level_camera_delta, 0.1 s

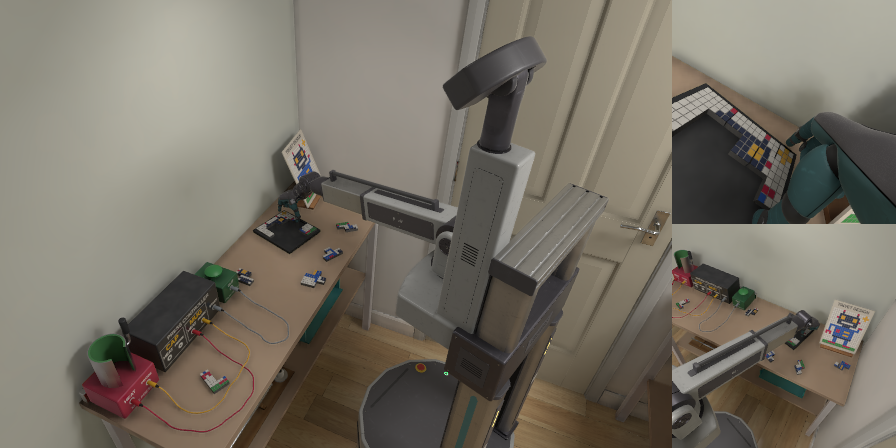R -185 1198 1587, -2 100 1, -76 -2 65, 54, tips 15 -3 122, 15 97 120, 7 33 76, -8 29 69, -17 30 60. Base. Camera 1227, 0 62 79, 100 -1 0

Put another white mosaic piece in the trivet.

R500496500500500500501i500501500m500502508r500502506l500502508 B500500500
